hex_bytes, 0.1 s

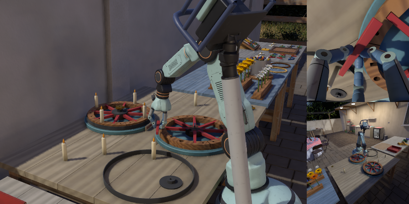R 32 661 1481, -10 100 1, 99 10 -6, 11, tips 0 -17 147, 7 8 144, -9 8 144. Base. Camera 753, 0 34 94, 100 -1 0

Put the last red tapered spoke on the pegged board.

82D8C67CF8118059A5FFF800800800800800800800800800800800800
